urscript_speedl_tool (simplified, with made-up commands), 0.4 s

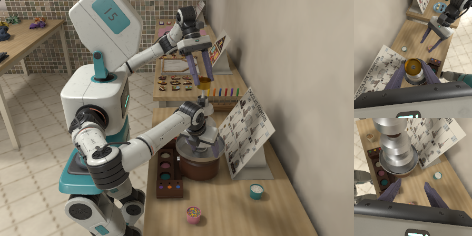R 106 659 868, 24 86 44, 87 0 -49, 80. L 107 460 1055, 27 87 -42, -85 1 -53, 57. Base. Camera 910, 0 51 86, 100 0 0

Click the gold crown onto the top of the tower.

right: speedl(in_tool([0.000, 0.000, 0.000, 0.00, 0.00, 0.00]), a=5)
right: rq_move(95)
left: speedl(in_tool([-0.024, 0.002, 0.041, 0.00, 0.00, 0.00]), a=5)
left: rq_move(162)
set_base([0.000, 0.000, 0.000])
